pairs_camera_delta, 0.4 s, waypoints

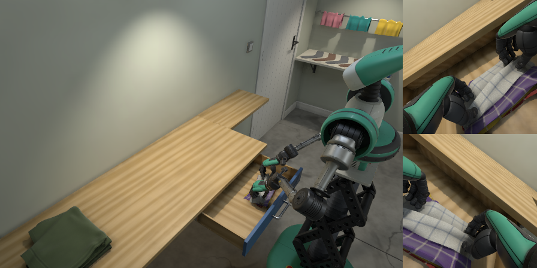R 381 250 1700, -4 90 44, -89 -23 38, 20, tips 15 29 124, 21 64 125, 4 64 125, -13 66 122, -27 68 109. L 321 332 1579, 10 78 62, 80 31 -51, 21, tips 15 -29 124, 21 -65 125, 4 -65 125, -12 -65 122, -28 -67 109. Base. Camera 1924, 1 -83 -56

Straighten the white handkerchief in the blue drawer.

R: position x=-1 y=+2 z=+1 grip=+1 thumb thumb_x=+0 thumb_y=+0 thumb_z=+0 index index_x=+0 index_y=+0 index_z=+0 middle middle_x=+0 middle_y=+0 middle_z=+0 little little_x=+0 little_y=+1 little_z=+0 | L: position x=+0 y=+2 z=+1 grip=+1 thumb thumb_x=+0 thumb_y=+0 thumb_z=+0 index index_x=+0 index_y=+0 index_z=+0 middle middle_x=+0 middle_y=+1 middle_z=+0 ring ring_x=+0 ring_y=+0 ring_z=+0 little little_x=+0 little_y=+0 little_z=+0 | base forward=+0 left=+0 turn_left=+0.0
